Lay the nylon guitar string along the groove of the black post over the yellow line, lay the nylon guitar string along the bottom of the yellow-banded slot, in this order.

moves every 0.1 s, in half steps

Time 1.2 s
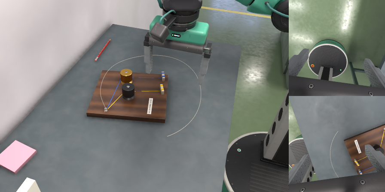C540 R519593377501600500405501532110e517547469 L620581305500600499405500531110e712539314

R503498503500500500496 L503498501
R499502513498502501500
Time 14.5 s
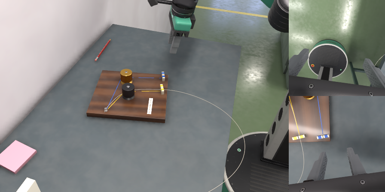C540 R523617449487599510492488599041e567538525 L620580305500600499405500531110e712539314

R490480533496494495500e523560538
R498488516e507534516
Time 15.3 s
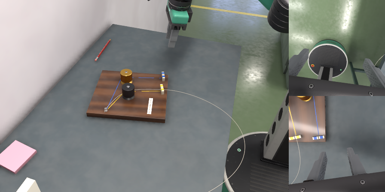C540 R522615452488599509490489599041e570547530 L620581305500600499405500531110e712539314

hold
hold
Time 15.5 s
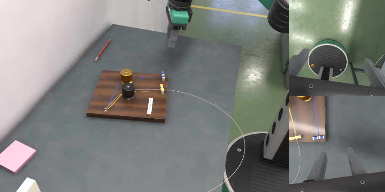C540 R522615452488599509490489599041e570547530 L620581305500600499405500531110e712539314

hold
hold
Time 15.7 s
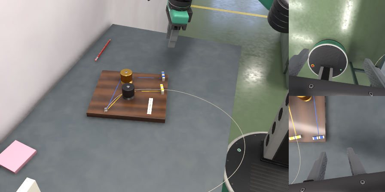C540 R522615452488599509490489599041e570547530 L620581305500600499405500531110e712539314

hold
hold
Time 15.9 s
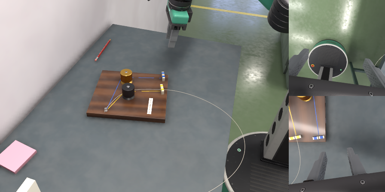C540 R522615452488599509490489599041e570547530 L620581305500600499405500531110e712539314

done
